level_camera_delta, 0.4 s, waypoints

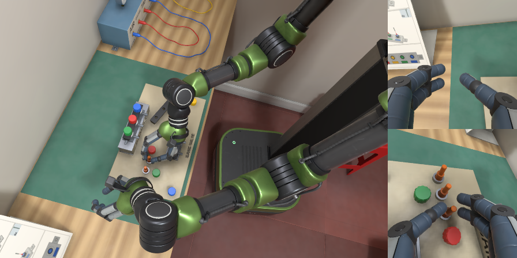R -48 828 279, -60 62 -50, -80 -48 35, 14, tips 0 -17 145, 12 15 146, -12 14 146. L -152 719 127, -73 68 6, 27 21 94, 20, tips 0 19 145, 12 -19 146, -12 -18 146. Camera 880, 10 90 42, 99 -11 0

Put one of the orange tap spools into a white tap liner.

R500500500499499499488t500506500i500492500m500493500 L500500500500501500499t500500500i500501500m500500500
